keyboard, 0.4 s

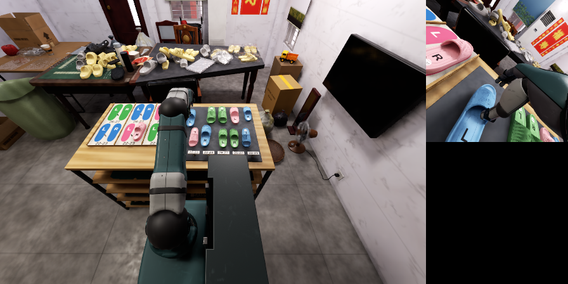R -159 673 864, 0 100 9, -3 -9 100, 76, tips 15 1 124, 21 92 126, 4 93 125. Base. Head -90 50. Camera 746, 0 77 64, 100 0 0

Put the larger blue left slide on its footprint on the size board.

> a1 f26
